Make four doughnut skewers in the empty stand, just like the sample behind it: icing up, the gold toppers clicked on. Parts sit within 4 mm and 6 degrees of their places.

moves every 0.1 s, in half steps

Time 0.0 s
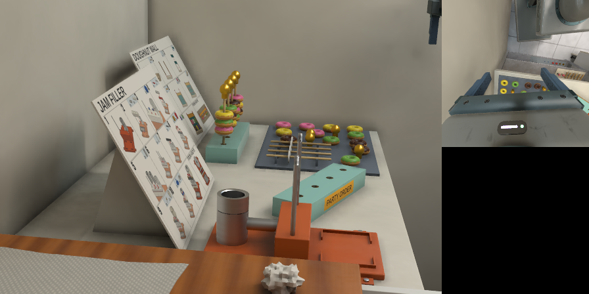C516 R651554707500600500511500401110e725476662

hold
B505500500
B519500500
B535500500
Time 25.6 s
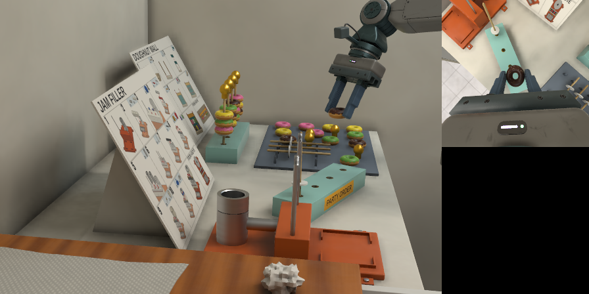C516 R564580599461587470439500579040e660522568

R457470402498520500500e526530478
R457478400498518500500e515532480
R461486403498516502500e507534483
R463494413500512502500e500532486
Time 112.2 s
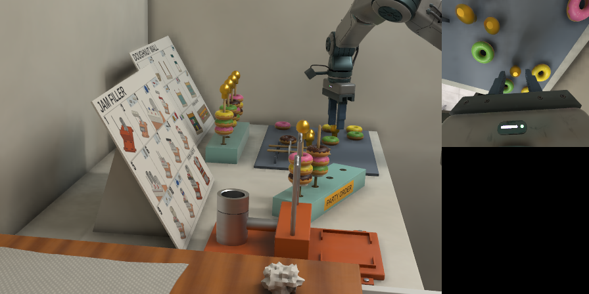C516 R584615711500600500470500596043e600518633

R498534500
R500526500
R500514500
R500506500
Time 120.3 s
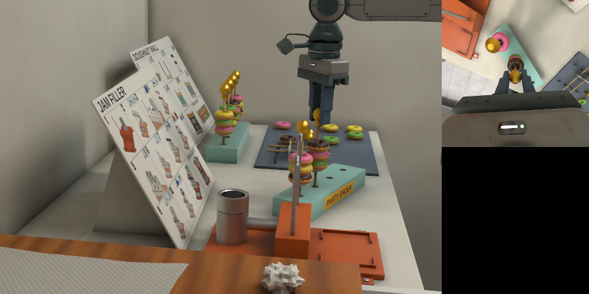C516 R552579577500600500454500589025e640522575

R500506502502500500509
R500514502504500499500
R500516502504500499500
R500512502
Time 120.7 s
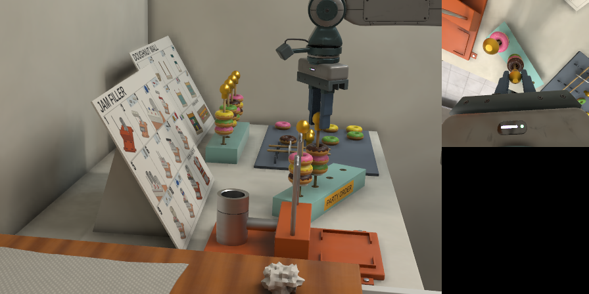C516 R552581577501600502454499589026e640523574

hold
hold
R500502500
R500502500500500500515
hold
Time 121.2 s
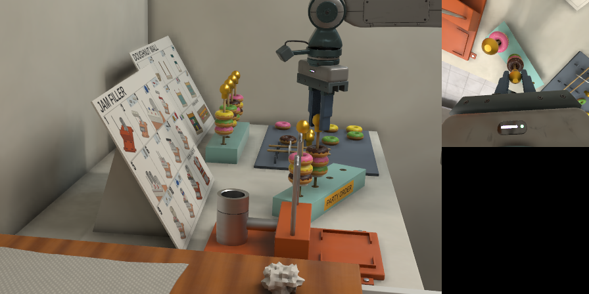C516 R552582577501600502454499589037e640524574

hold
hold
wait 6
R500482500
R500460502500500502500e503488507
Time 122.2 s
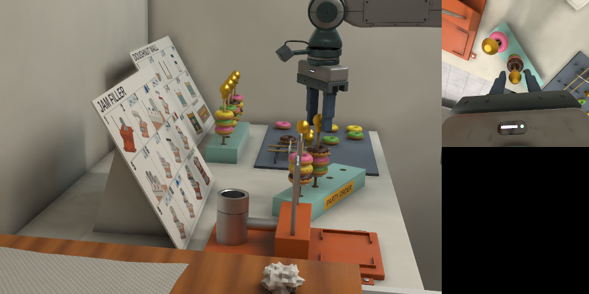C516 R552581577501600502454498589041e640523574

R503430505497502504500e506476511
R508414511495504503500
R526420539492508509500
R542442568489514518489
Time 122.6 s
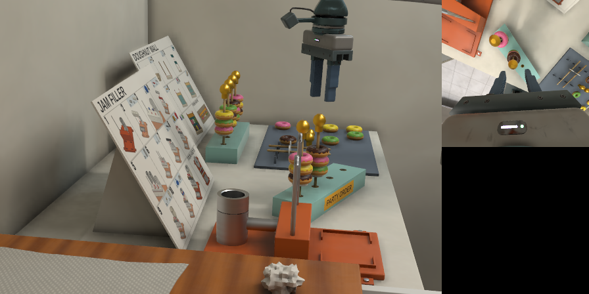C516 R553567579498600500456499590041e644516577

R548470589490520525500e587452500
R541496598490522527500e577466498
R522524603492524527500e557480497
R508544603493524529500e535490498
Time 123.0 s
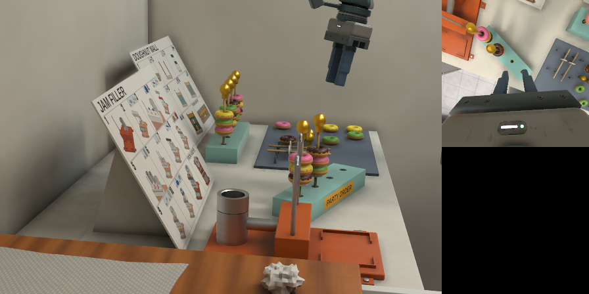C516 R562564600478597493471501596030e659507578

R496558601495524530500e515500496
R489564595495524530500e496504499
R483568594495524530500e482504501
R481570594497522530500e469504505
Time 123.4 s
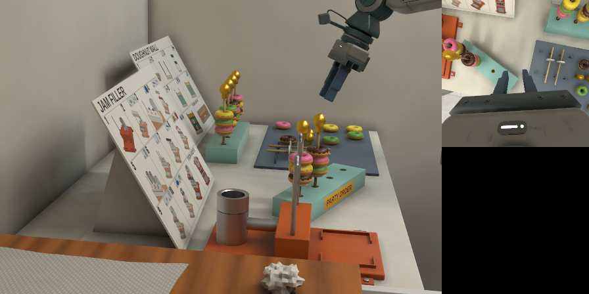C516 R561575617459591494486501599030e659507578

R483570594499522528500e458508507
R483570594499522528500e446518506
R483570592501522529500e434538497
R486572589502522527500e421562487
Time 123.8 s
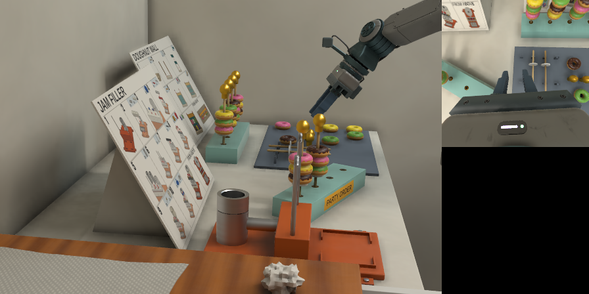C516 R557592639439579502504501600030e648511579

R488572573502518523500e422580479
R489572553503514517500e432588479
R493560529e452574484
R498542512501502504500e474548488
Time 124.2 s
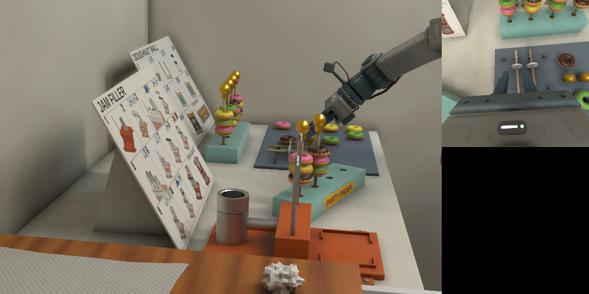C516 R555606651431571510514500599030e634527575

R500520502e488522496
R500508500e496508499
R500500500e500502500
hold
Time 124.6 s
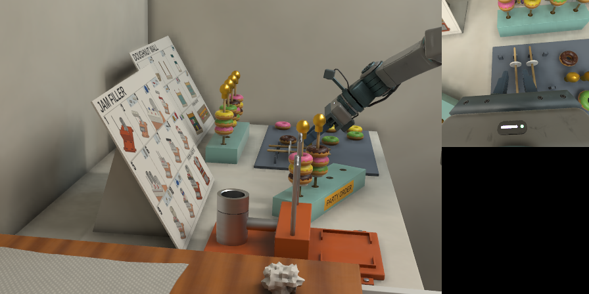C516 R555609652430571510514500599030e632531575

hold
hold
hold
R489512502
R481524505498502500500
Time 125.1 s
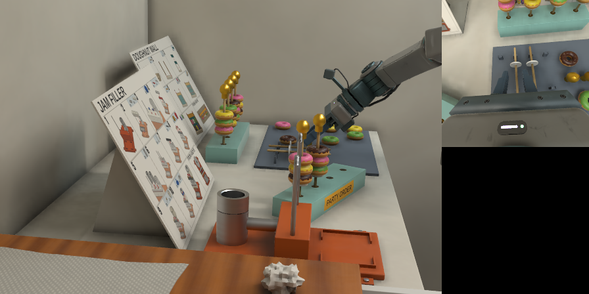C516 R555609651430571510514500599030e632531575

R475536506
R477538504
R484534501
R488526500
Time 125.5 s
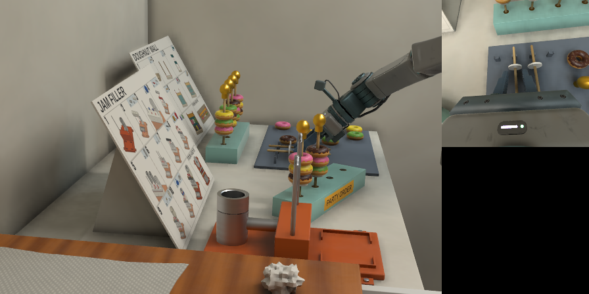C516 R550617652430571510515500599030e626537576

R494516501e493522495
Re497514495
hold
hold
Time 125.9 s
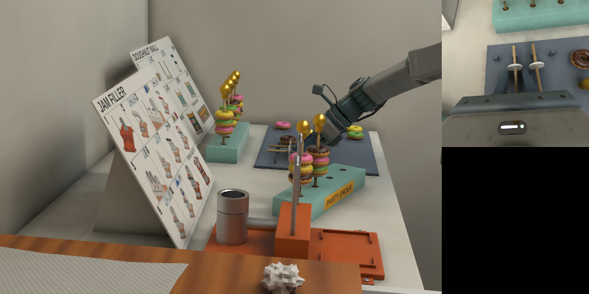C516 R549619652430571510515501599030e625540576

R500500500500500500470
hold
hold
hold
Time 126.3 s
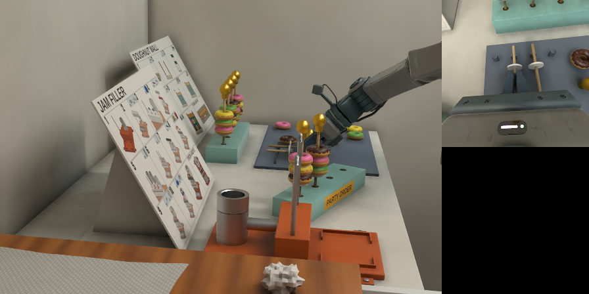C516 R549619652430571510515501599005e625540576

hold
hold
R500482500
R500462500502498500500
R503432496506496499500
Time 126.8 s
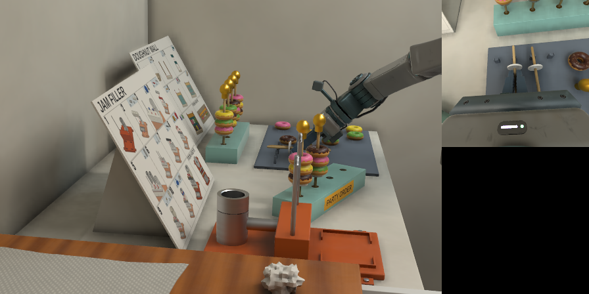C516 R549616652430571510515500599005e626536576

R504410488512490498500e549434500
R506400477525478496500e565442488
R508406465537466494500e575462478
R510430453548458492500e574492465
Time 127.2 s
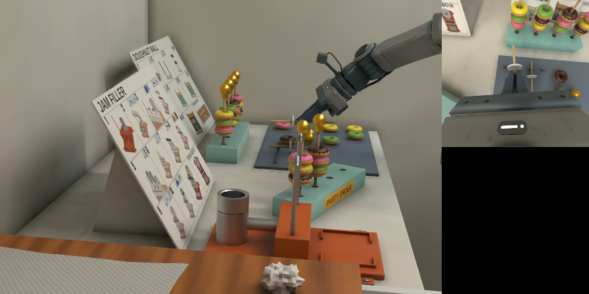C516 R550596648430571511499483599005e639525574

R511456447554452491500e566520458
R509478445556450489500e558540455
R509488445556450489500e553546460
R511492445555450489500e550548464
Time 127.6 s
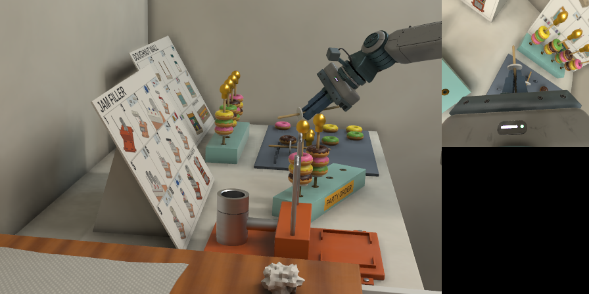C516 R552590637431571515464448578005e652531565

R511494445555450487500e548550467
R511496447555450485500
R511496447555448485500
R511494445555448485500
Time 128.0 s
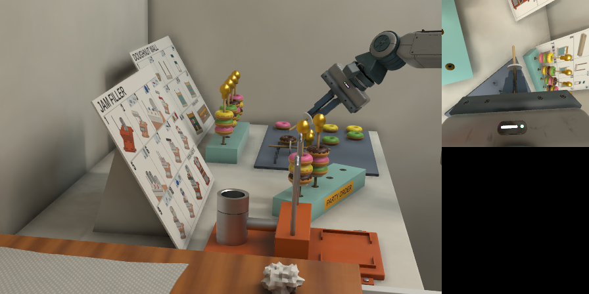C516 R555588626432571518437430534005e662540559

R511494445555450485500e545538483
R511494447553450484500e541540484
R511494447553450484500
R513494447554450482500
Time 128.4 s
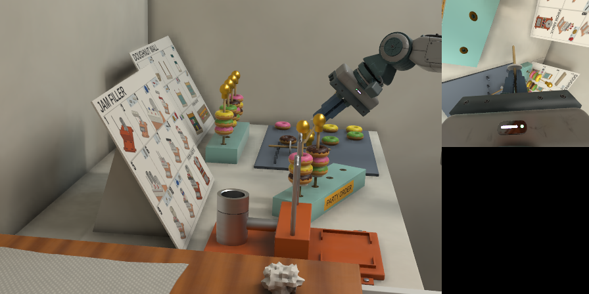C516 R557587614433571521426435480005e671548556

R513494445554450482500
R511494445554450480500
R511496447554450480500e531524495
R511496447552450480500e527522496
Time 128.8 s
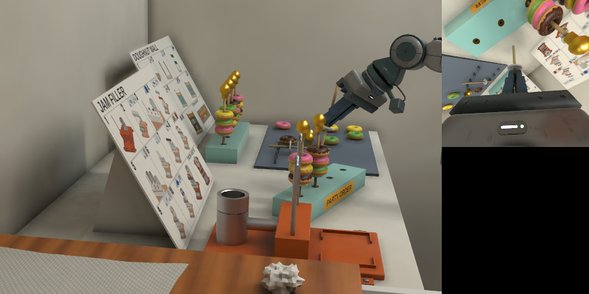C516 R559586603434571524435463434005e679552555

R510498449552452480500
R509510455543458483500
R508524465535468485500
R505532479522480491500
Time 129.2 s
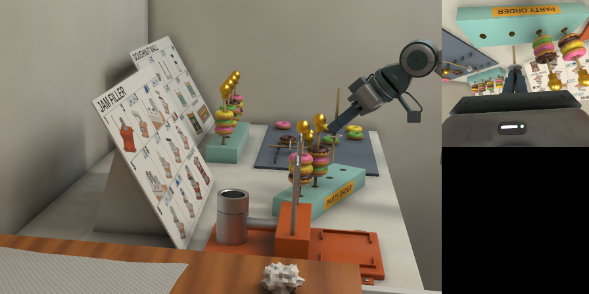C516 R561588593435571527457495410005e684555554

R501532492
R500522500502498498500
R500508500
hold
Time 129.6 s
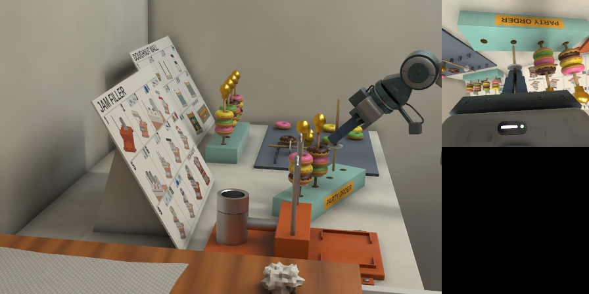C516 R562593592435571528461500408005e684557554

hold
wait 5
R502510500
R504518499e504516499
R498520502
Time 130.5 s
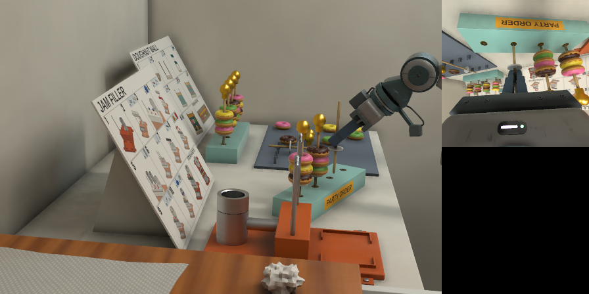C516 R562594592435571528460500408005e685559554

R491514505
R487510506
R489506504
R493504503
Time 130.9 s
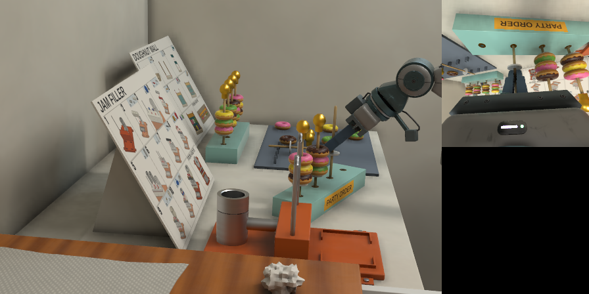C516 R560597593435571528460500408005e683560554

R498504502
R500508500
R502512500
R502510500
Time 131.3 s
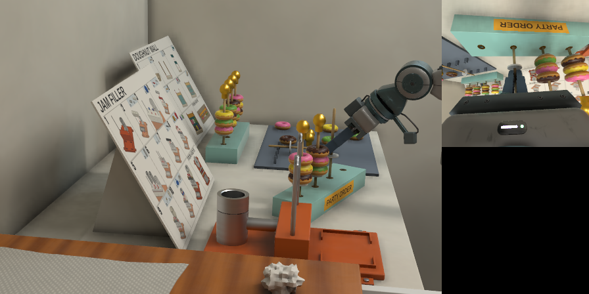C516 R560598593435571528460500408005e682560554

hold
hold
hold
R500510502498498500508
R500522502496500499500
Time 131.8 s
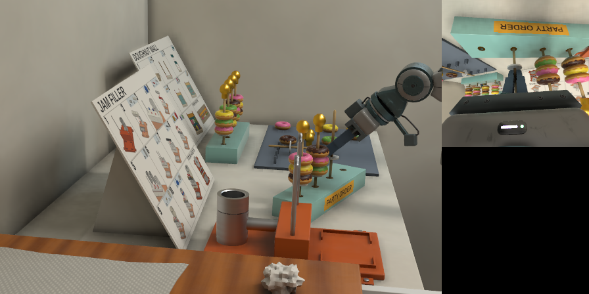C516 R560599593435571527461500408005e683560554

R499526504494500499500
R500522502494500499500e496506499
R500512502496500499508
R500506502498500500500
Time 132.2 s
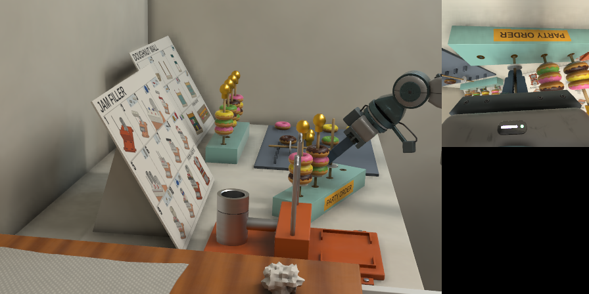C516 R560604593435572525461496408005e682561554

hold
R500502500500500500523
hold
hold
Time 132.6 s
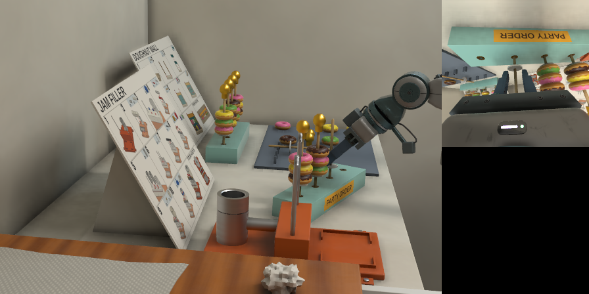C516 R560604593436572525461496408028e682561554

hold
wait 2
R515494494
R530488493502500500500
R546478505497510504500
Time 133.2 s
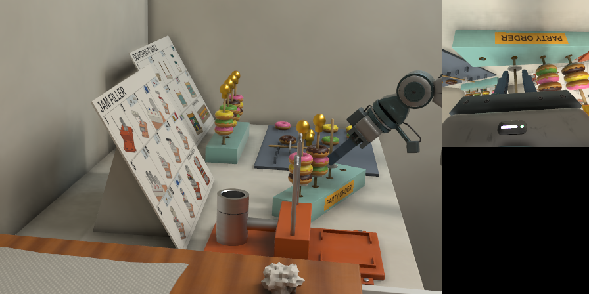C516 R562604593436572525461496408028e685561554

R548472528487522506500e544496503
R530472564472534510500e506480503
R507478594462542512500e467462501
R492482612455548513500e437452502
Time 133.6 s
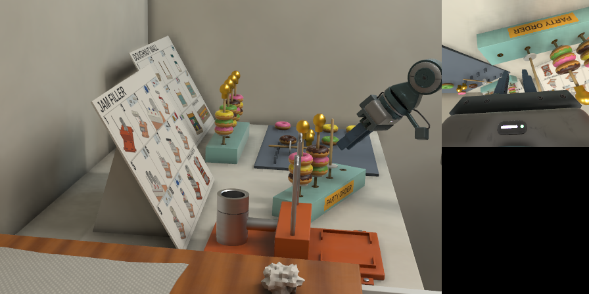C516 R569598604436573526443478421028e687557554

R490482614455550513534e424448506
R490482612455552513500e417446511
R492482612458552511500e412444518
R492482612458550511500e407442525
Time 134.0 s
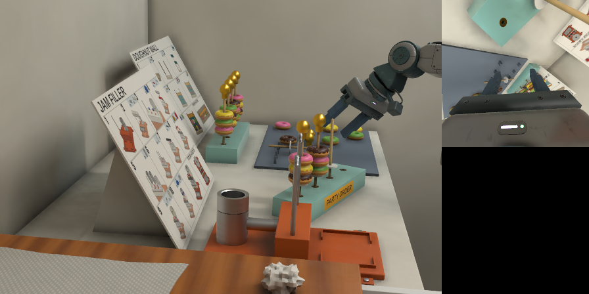C516 R567594627440575526423452458062e670545557

R494482612457552513500e403440535
R496486613457554513500e402440543
R500490613458554511500e401442551
R504496614458556511500e401444561
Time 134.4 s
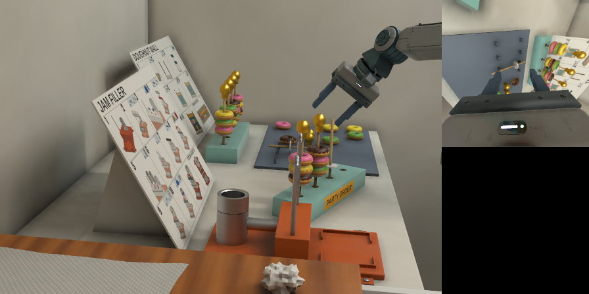C516 R566591648442578524420440500062e650533565

R508498615457556513500e406446570
R512502611457558513500e410448579
R516506612458558511500e413452585
R519510610458560511500e416456592
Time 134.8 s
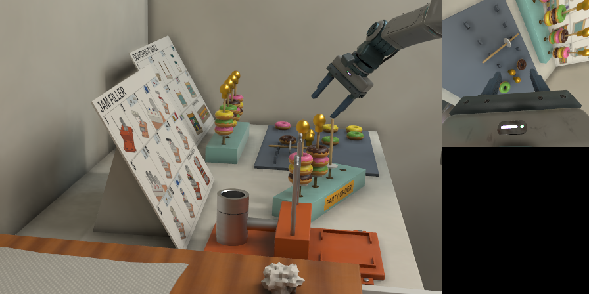C516 R568592674445581523439443555062e630522582

R521514609458560511500e421462599
R525516607460560510500e429468602
R529520606460560510500e436474607
R529520606460562510500e442480610
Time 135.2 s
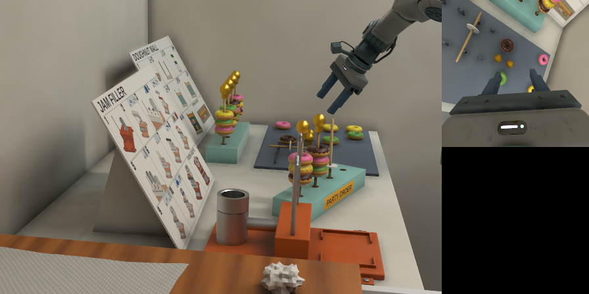C516 R573595697449583521475462589062e615515603

R529522606462562510500e445486613
R530522604462562510500e451494614
R530526600464560510500e458502611
R525536585470552507500e462514597
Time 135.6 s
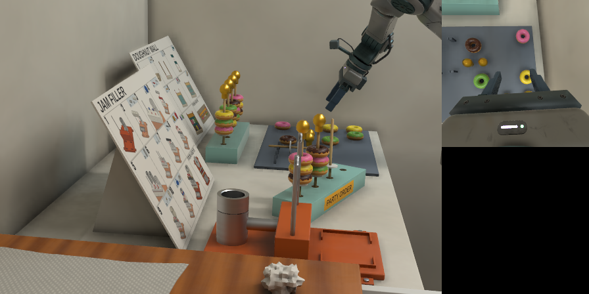C516 R579600718452586520520489597062e605513627

R518546564479540505500e467524578
R510546536488522502500e474528548
R506538515496510501500
R501520504
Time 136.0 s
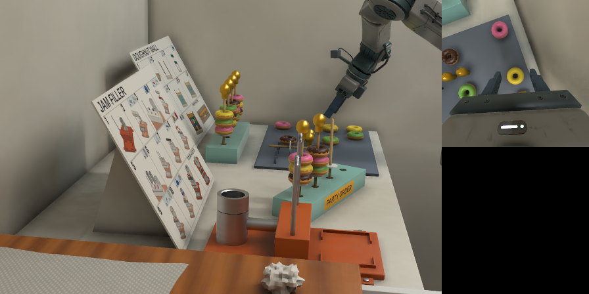C516 R582608728454587519538500592062e599518639

R500508500
hold
hold
hold
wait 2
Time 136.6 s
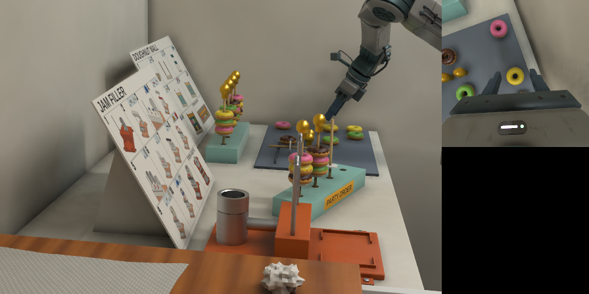C516 R582610728454587520539500592062e599519639

R500512498
R498524498
R498534498
R498534498
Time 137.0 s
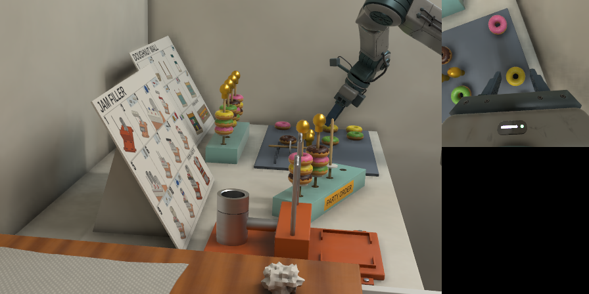C516 R581615727454586520539500592062e597521640

R500530498
R500524500
R500514500
R500506500e494510501
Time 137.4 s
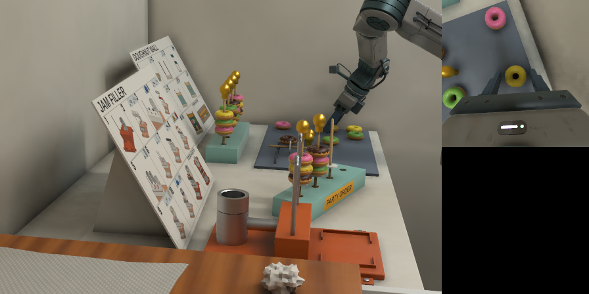C516 R581619727454586520539500592062e595524641

hold
hold
R500500500
R500500500500500500477
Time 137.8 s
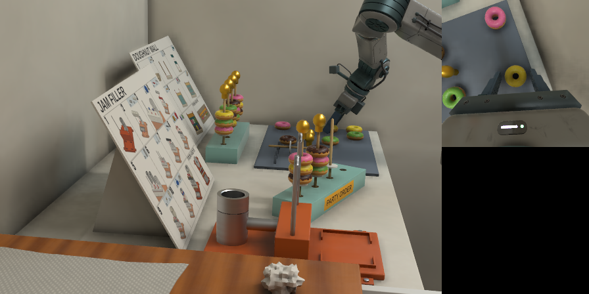C516 R581619727454586520539500592058e595525641

hold
hold
hold
hold
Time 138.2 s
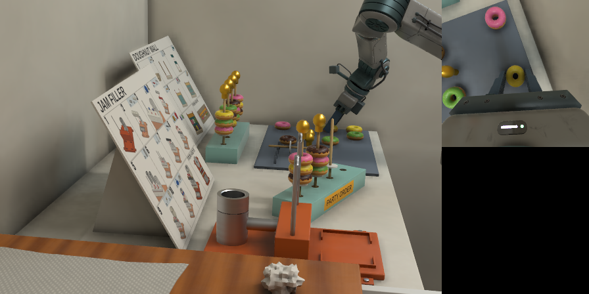C516 R581619727454587520539500592042e595525641

hold
hold
R491486505
R479470507
R464446498500498500500e519472483
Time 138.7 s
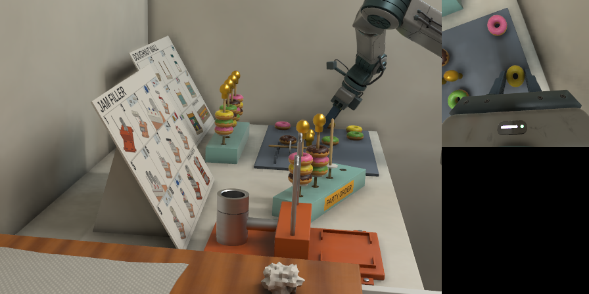C516 R578615728454587520539500592041e596523641

R456432481500496500500e526464466
R464432448500492500500e536456441
R481446416500490500500e547456422
R493460394500488500500e555460410
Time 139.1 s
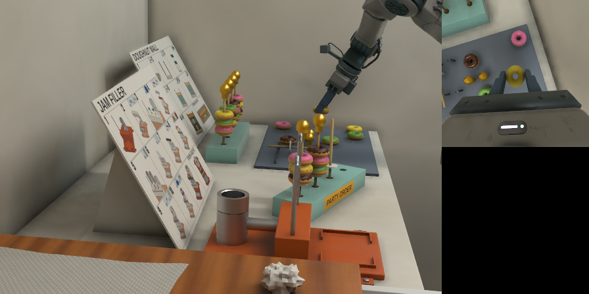C516 R572603715453587517533500594041e603514629

R498466388500486500500e561462409
R498468388500486500500e567466412
R500470389500486500500e573470412
R500470387500488500500e578476415
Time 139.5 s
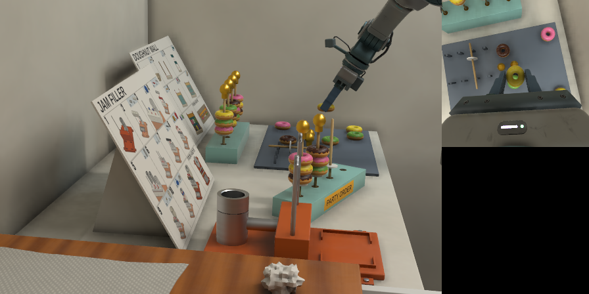C516 R572597695452586513525499597041e617507610

R500468387498488500500e584480418
R500468387498486500500e587486423
R500470389500486500500e591492428
R498470388500488500500e592498432
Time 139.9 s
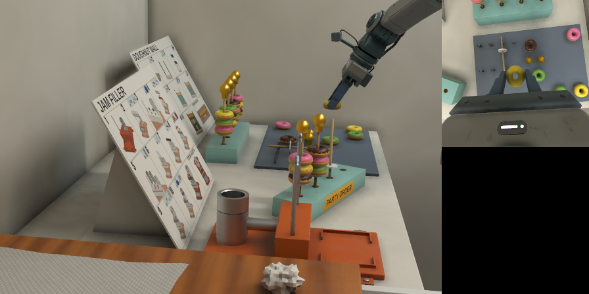C516 R573590668451587508515499599041e635504593

R500470387500488500500e593504436
R500468387498486500500e593508440
R500468387498486500500e589514448
R500470387500486500500e587520453
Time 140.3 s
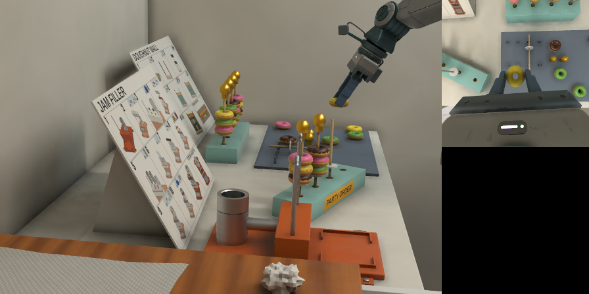C516 R573583644450587503506500600041e655506581

R500470387500486500500e584522459
R500470387500486500500e577524464
R500472389498488500500e572524471
R500478387498488500500e565526474
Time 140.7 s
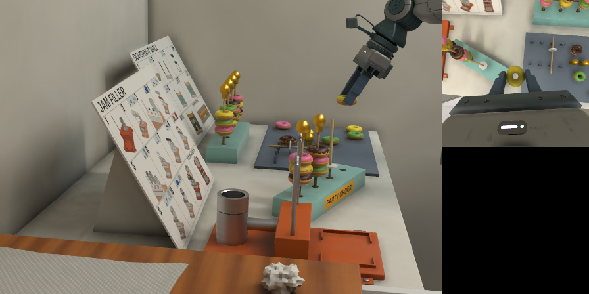C516 R573577621450587498497500600041e671511573

R500484387500488500500
R499490391500488500500
R500496401498490500500
R500500425498492502500
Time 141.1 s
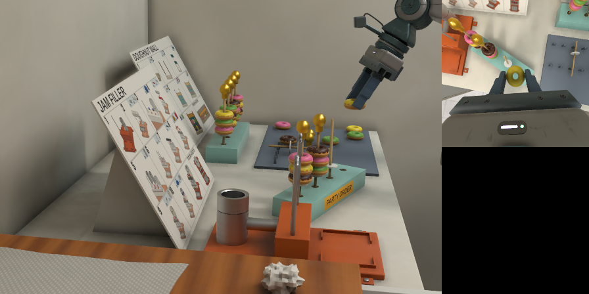C516 R573575599451587495489500599041e682516569

R502502452
R500502478500498500500
R499500494
hold
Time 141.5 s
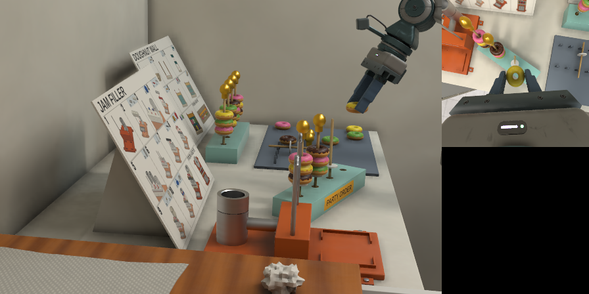C516 R573576595450587494488500599041e684518568

hold
hold
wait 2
R486500500
R470502499e468504495
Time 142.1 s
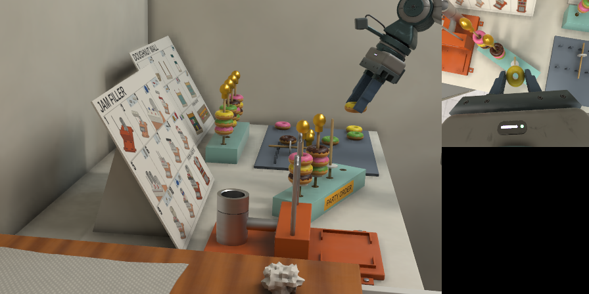C516 R573575595450587494488500599041e683518568

R452502498e452506494
R446502497e448506498
R454506499
R466512497
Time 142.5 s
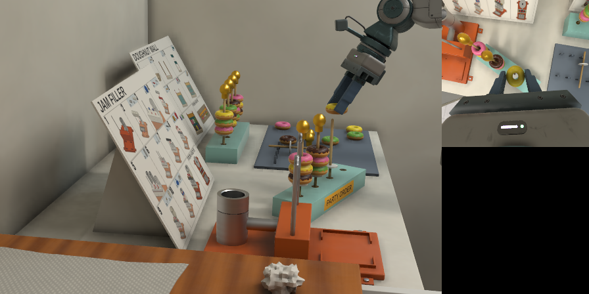C516 R562577594451587494488500599041e673519567

R482524497
R494536497
R502550498498500500500
R502562498494500499500e487518492
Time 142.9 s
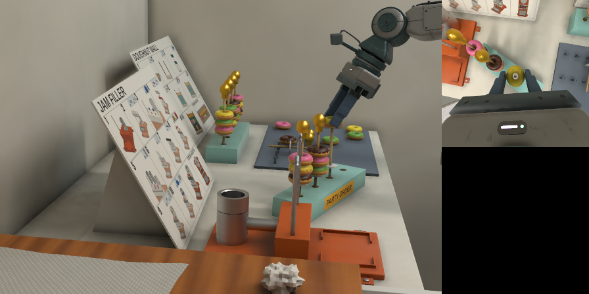C516 R560583593451587494488500599041e671521566

R500570498494500499500e481520491
R500572498494500497500e479522491
R502566498494500497500
R502556498
